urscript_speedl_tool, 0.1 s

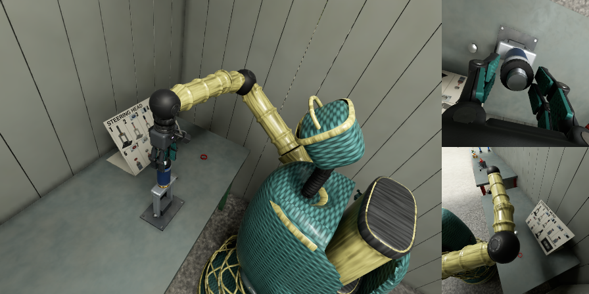R -102 567 537, -1 100 0, -41 -1 -91, 58. Camera 887, 12 65 75, 98 -18 0

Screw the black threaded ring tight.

speedl(in_tool([-0.002, -0.002, 0.004, 0.03, 0.01, -2.04]), a=5)
rq_move(124)
